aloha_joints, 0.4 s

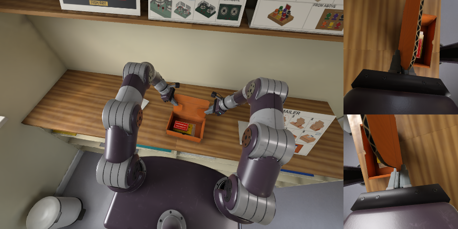R joints 5 51 21 78 55 42 42, 532 -111 178, 9 54 -84, 100 -8 6, 6. L joints 3 52 23 66 45 50 47, 544 96 194, 0 -55 -84, -99 9 -6, 9. Torso joints 885. Base. Head 12 58. Camera 12 14 907, 52 11 -85, 21 -98 0
[0.060, 0.904, 0.410, 1.159, 0.789, 0.877, 0.820, 0.10, 0.093, 0.892, 0.369, 1.359, 0.964, 0.725, 0.728, 0.06, 0.885, 0.000, 0.000, 0.000, 0.207, 1.006]

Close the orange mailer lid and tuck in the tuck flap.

[0.066, 0.876, 0.430, 1.192, 0.799, 0.857, 0.803, 0.21, 0.092, 0.890, 0.372, 1.363, 0.968, 0.723, 0.723, 0.05, 0.885, 0.000, 0.000, 0.000, 0.207, 1.006]
